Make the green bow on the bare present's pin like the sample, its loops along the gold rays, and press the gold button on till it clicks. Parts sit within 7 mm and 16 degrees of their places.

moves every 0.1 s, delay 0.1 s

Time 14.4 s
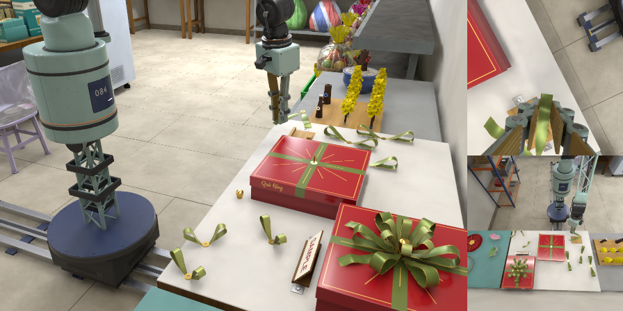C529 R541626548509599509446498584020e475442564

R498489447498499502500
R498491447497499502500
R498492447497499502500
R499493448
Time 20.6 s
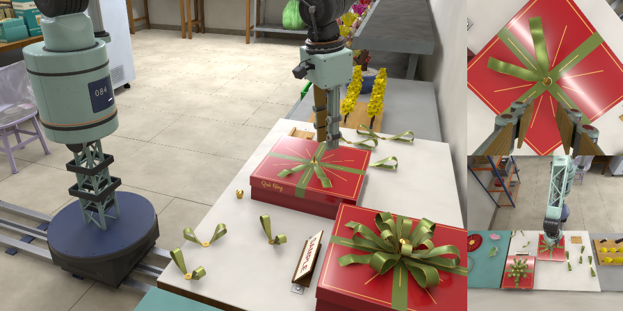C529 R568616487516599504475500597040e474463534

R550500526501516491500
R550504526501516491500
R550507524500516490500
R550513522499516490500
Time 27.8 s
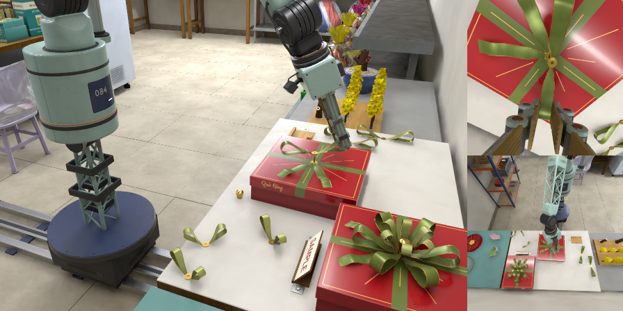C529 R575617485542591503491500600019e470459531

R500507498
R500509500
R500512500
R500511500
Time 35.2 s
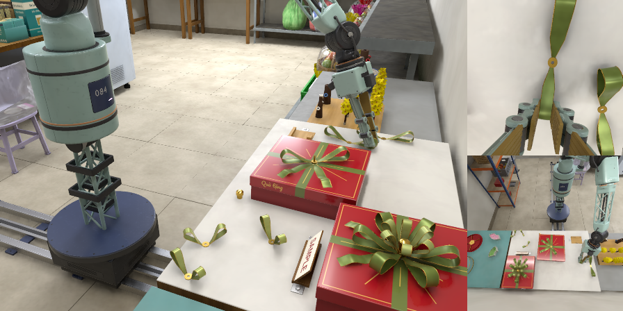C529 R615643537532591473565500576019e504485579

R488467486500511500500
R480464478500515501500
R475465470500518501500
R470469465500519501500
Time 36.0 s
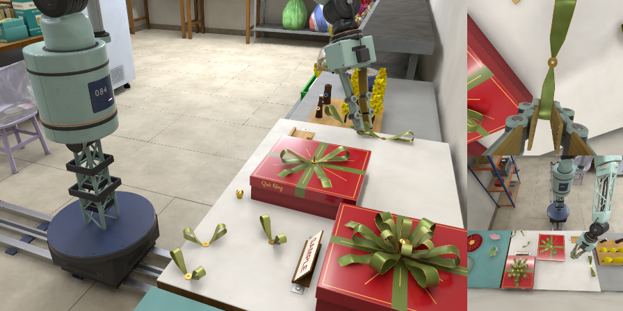C529 R598618516520591463590498543019e494466573

R465481460499519502500
R464484460499519501500
R465485458500520501500
R465488458500520502500
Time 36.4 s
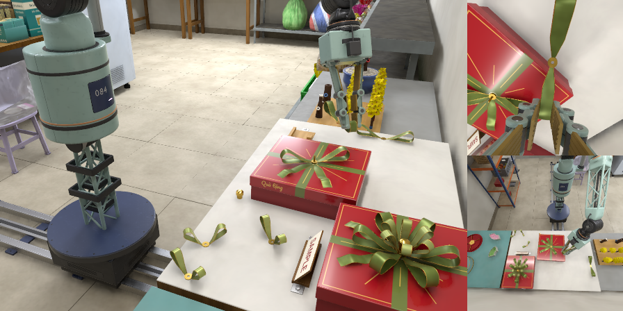C529 R583610500509591459599498517019e488461565

R464490458499520502500
R463493458499519502500
R464496458499519501500
R465504460499519501500
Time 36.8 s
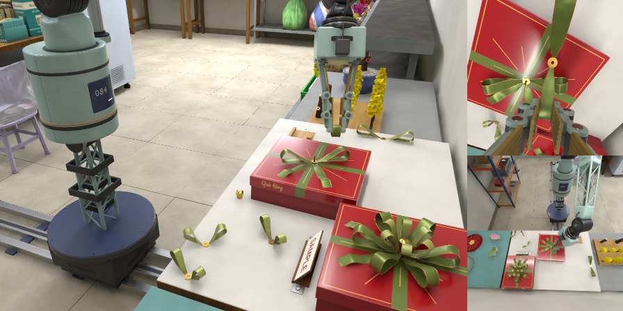C529 R568605482496591459599499489019e484460556

R468513464499518501500
R477521473499515501500
R485526482499511501500
R493523492499506501500
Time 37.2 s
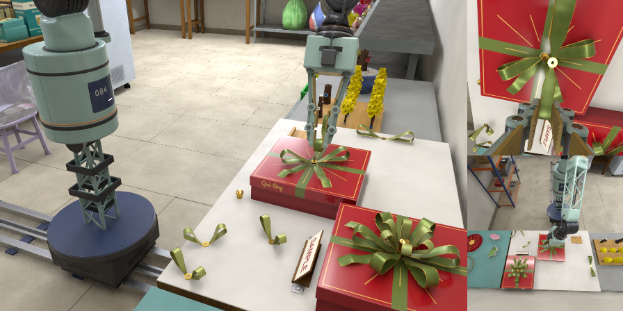C529 R556610467486591461593499464019e482465545

R498515497
R499506500
R500502501
hold
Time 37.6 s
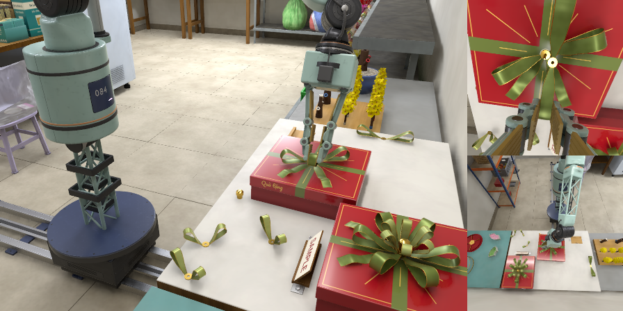C529 R554617465483591461591500459019e484471543

hold
R498501501
R495501502
R493502503
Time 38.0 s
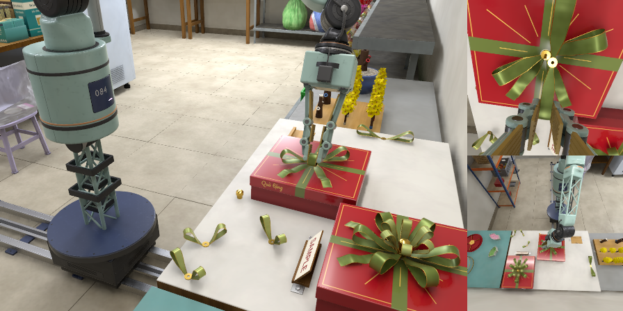C529 R553617465483591461591500459019e484470543

R493503503
R496504502
R498506501
R500510500
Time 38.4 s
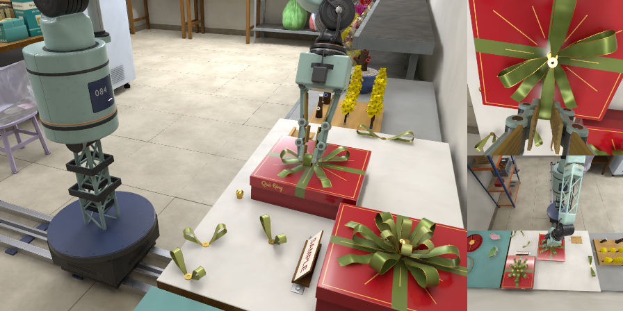C529 R551618466483591461591499460019e483469543

R500512500
R501510500
R500507500
R500504500
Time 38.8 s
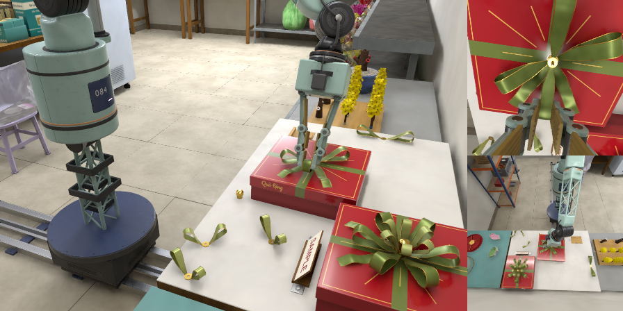C529 R551622466483591461591500459019e484472543

hold
hold
hold
R500500500500500500513
hold
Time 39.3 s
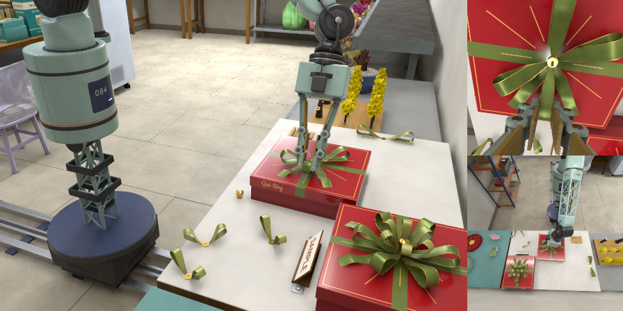C529 R551623466483591461591499459019e484472543

hold
hold
hold
hold
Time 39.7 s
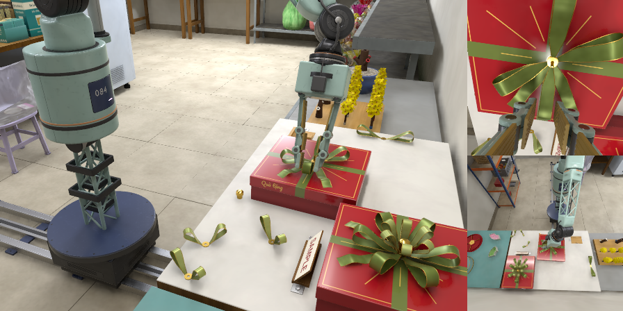C529 R551623466483591461591499459032e484472543

hold
hold
hold
R500495500
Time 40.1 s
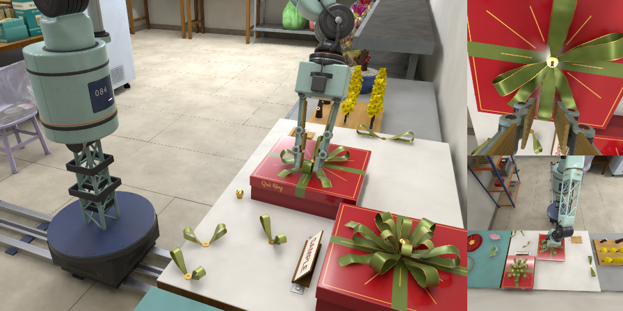C529 R551623466483591461591499459032e484472543

R500488500
R501477502500499500500
R505471505500498500500
R513472513500494500500
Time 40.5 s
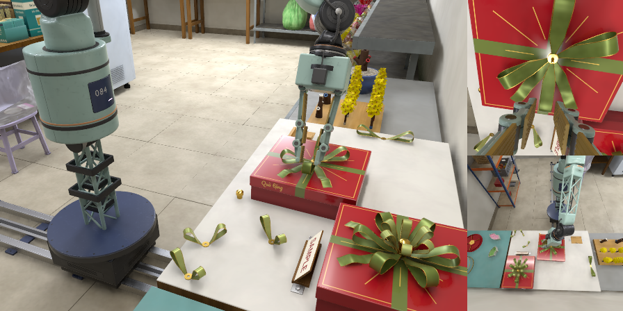C529 R551617467484591461592499460032e483469544

R522479522500489500500
R532488531500484501500
R537495537500482501508
R541501539500481500500
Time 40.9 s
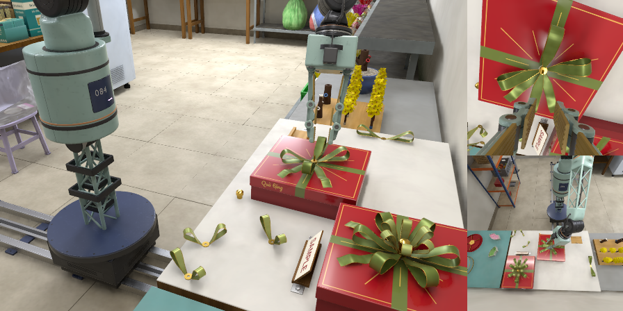C529 R564609479492591458598500481034e484462554

R540502540500480500500
R540502539500480499500
R541504539501480499500
R541504539501480499500
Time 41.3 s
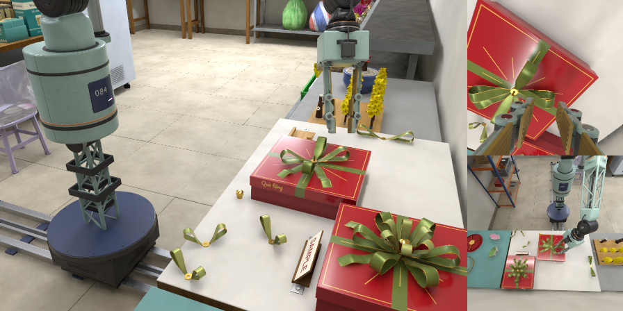C529 R578610494502590457600500506040e488462562

R541505539501480499500
R541506539501480499500
R541506538501480499500
R542507538501480499500
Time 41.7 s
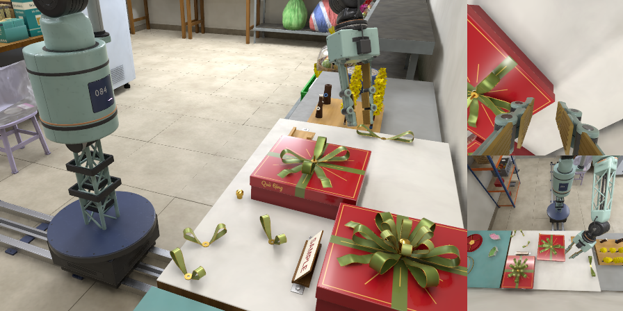C529 R596612511513591460594501534040e492465571

R542507538501480498500
R542509538501480498500
R542510537501480498500
R542511536501480498500
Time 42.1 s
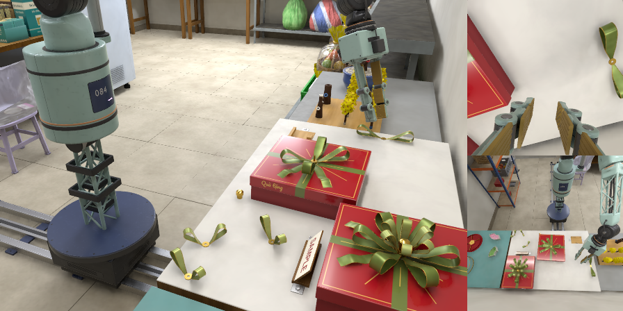C529 R613615527523591466581502559040e497471578

R542512536501479498500
R543515535501479498500
R542518533501480498500
R540522528501481498500
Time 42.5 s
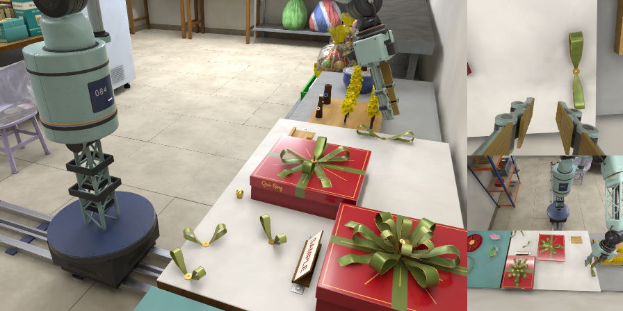C529 R630621542532591474561502580040e503482583

R536524522501482497500
R527521513501486497500
R517515507501490497500
R509507502
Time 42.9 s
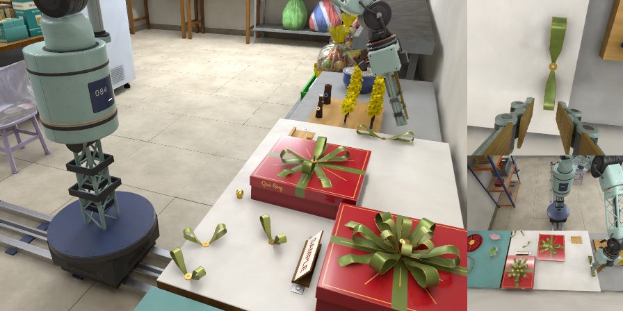C529 R643629551537591482541501591040e508498585

R503503499
hold
hold
hold
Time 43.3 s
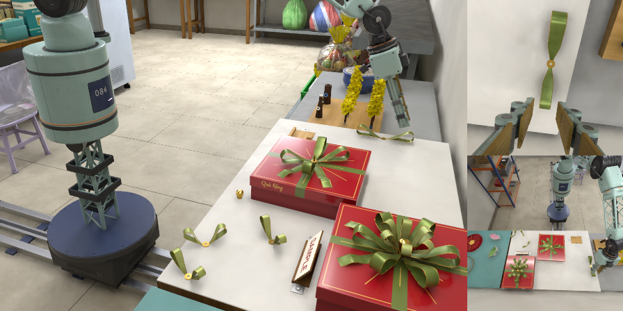C529 R645631551539591484539500592040e509500584

R500500500500500500500
R502504499
R505512498
R508522496500500500495
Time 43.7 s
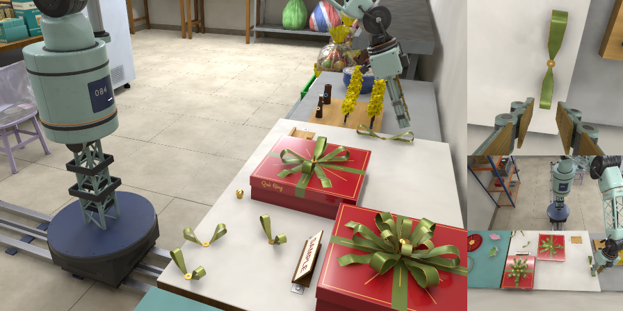C529 R645632551539591484539500592040e509500584

R511528495
R511525495
R508518496
R504508498
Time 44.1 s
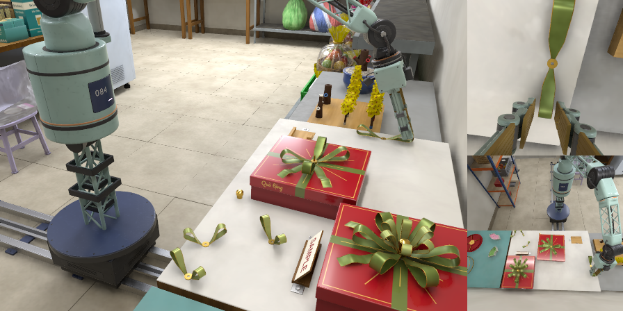C529 R649642549538591484539500592035e512514583

R502502499
hold
hold
R500501500500501500483
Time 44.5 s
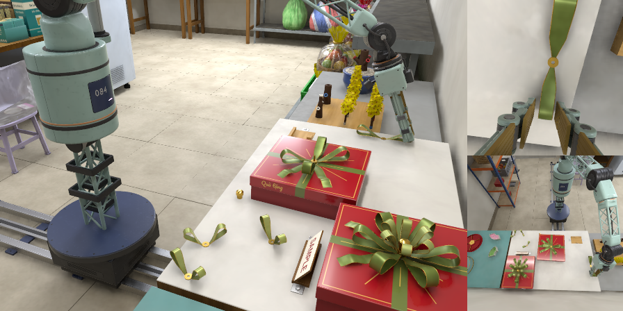C529 R650643549539591484539500592035e512517583

hold
R500500500500500500500
hold
hold
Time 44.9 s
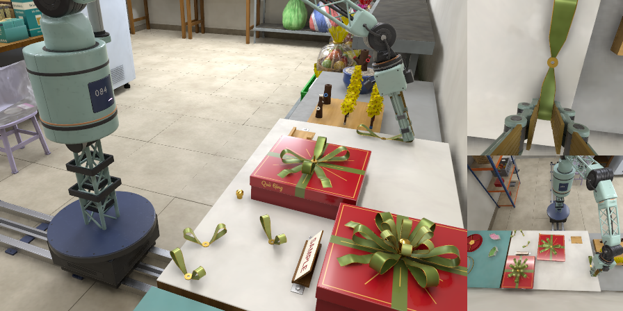C529 R650643549539591483539500592021e512517583

hold
hold
hold
R499495500
R497488498500501500497
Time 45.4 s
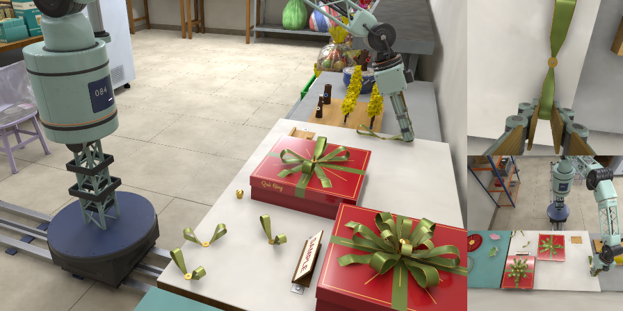C529 R650643549539591484539500592019e512517583

R492476492500503500496
R486469485500504500508
R476466477500505501500
R469469470501507502490
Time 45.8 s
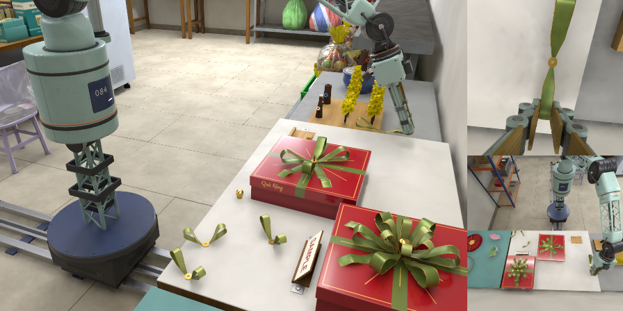C529 R646633544539590481543500590018e510506582

R465473466501508502500
R463477463500507502500
R463480463500507502509
R462482462500508502500
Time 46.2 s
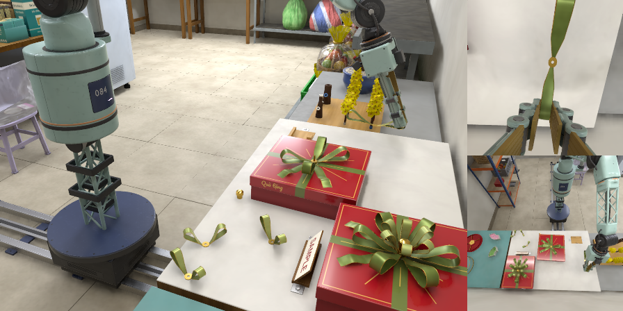C529 R631622530538590478552499586016e503486575

R462484462500508502500
R461485462500508502500
R461487461500508502500
R461487461500507502500
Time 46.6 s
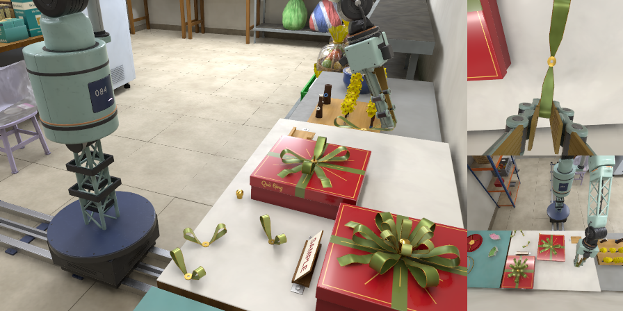C529 R615615514535590475561499579019e495472567

R461489461500507502500
R461490461500508502500
R461491460500508502500
R460492460500508502500
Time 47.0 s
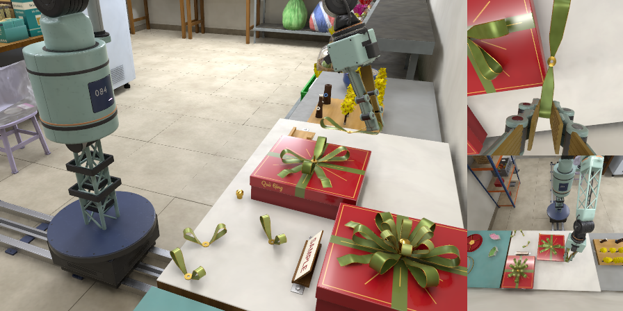C529 R599610498532590471569499573019e487462559

R460494461500508502500
R460496462500508502500
R462501461499507502500
R464505464499507501500
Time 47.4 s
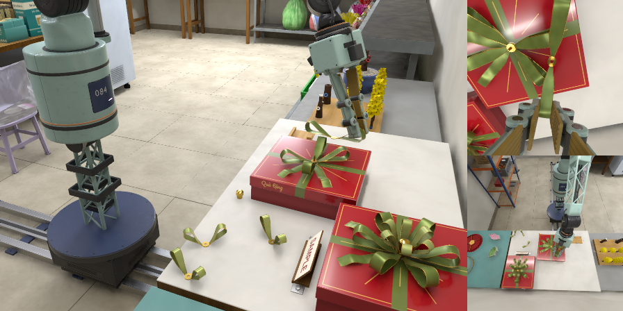C529 R582608481528591468576499565019e479456550

R472514472500506501500
R480520480500505501500
R490520490
R496513497
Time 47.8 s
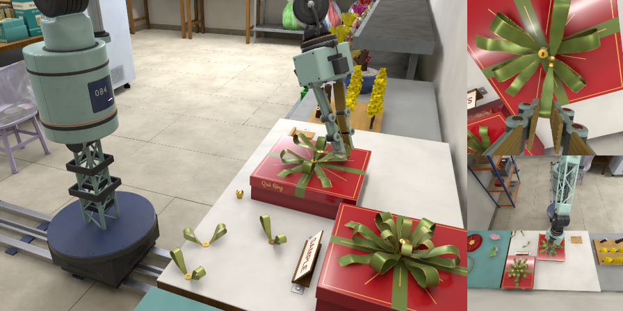C529 R571615470525591467581499559019e475456542

R500505500
hold
R500501500
hold
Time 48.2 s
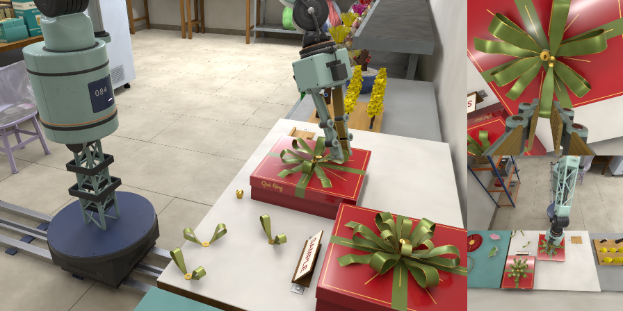C529 R571617470525591466581500559019e476459542

hold
R500500499502500502500
R500499498504500503500
R501499497507500505500
R501499498509500507500
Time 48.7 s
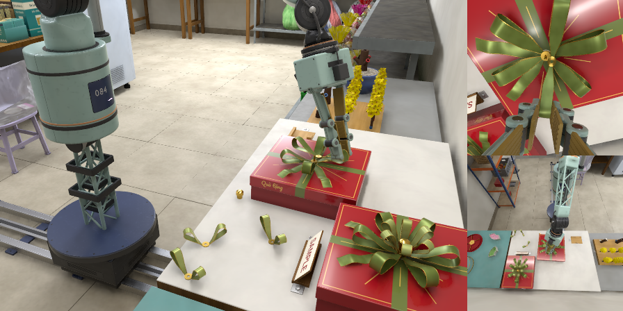C529 R571617469522593469581500559019e476461540

R502499499509500506500
R502499500506500504500
R501499501503500502500
hold
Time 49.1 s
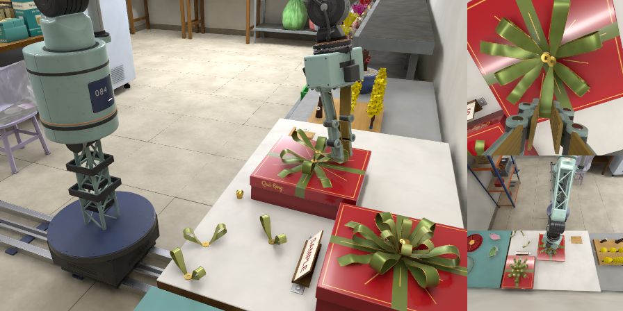C529 R571616469515597479581500559019e477465537

hold
hold
R498500498
R495501496
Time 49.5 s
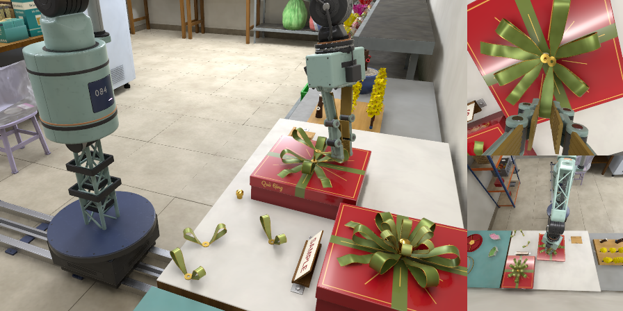C529 R571616469514597480581500559019e477466537

R494502495
R495503496
R496504497
R498506499
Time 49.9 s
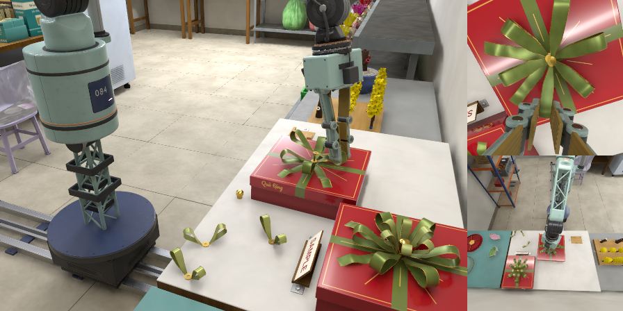C529 R570617468514597480581500559019e476465536

R500509500
R500510500
R500509500
R500507500
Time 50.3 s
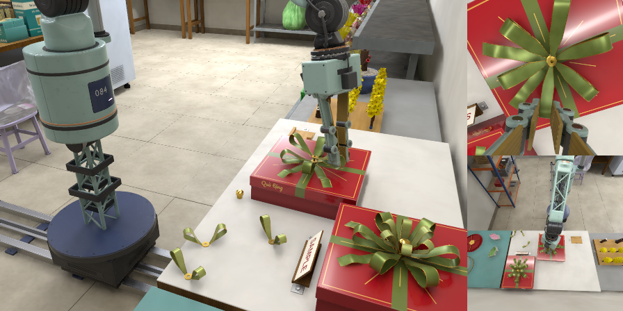C529 R569620467514597480581500559019e477467535

hold
R500502500
hold
hold
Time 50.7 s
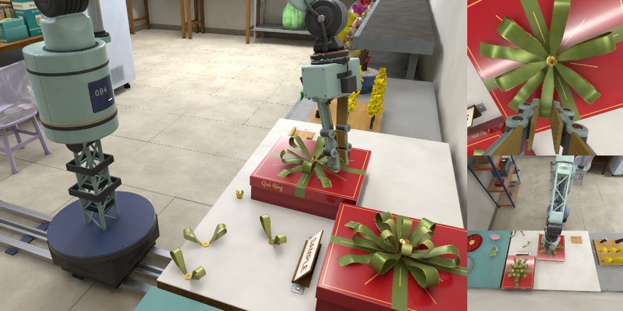C529 R569622467514597480581500559019e478468535

R500500500500500500513
hold
hold
hold
hold
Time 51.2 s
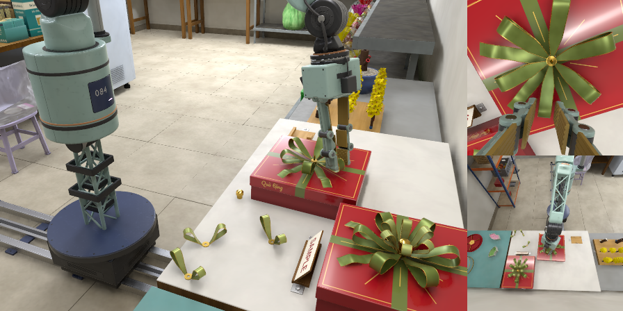C529 R569622467514597480581500559032e478468535

hold
hold
R500495500
R499489499
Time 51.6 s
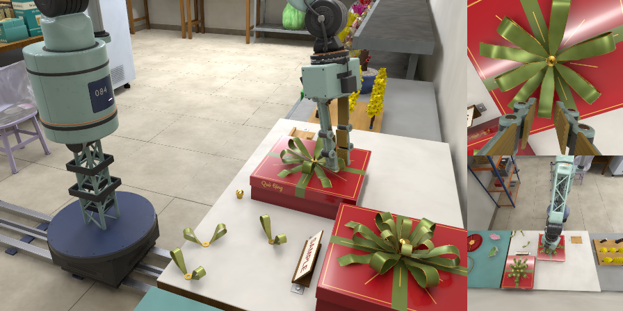C529 R569622467514597480581500559032e478468535

R497479498500501500500
R493473495500504500500
R484474488499508499500
R473482480499513499500
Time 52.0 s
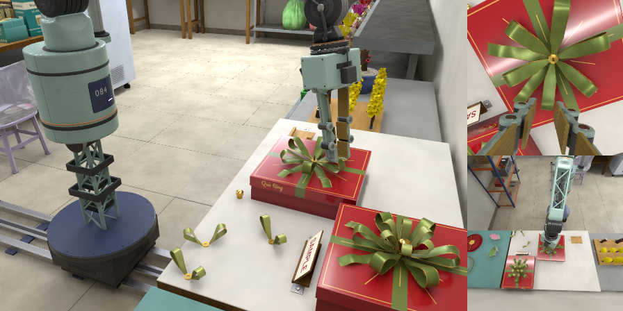C529 R567613466514597479583500556032e474461535

R465492473499516499500
R461497470498518500540
R458501469498519500540
R458501469498519500540
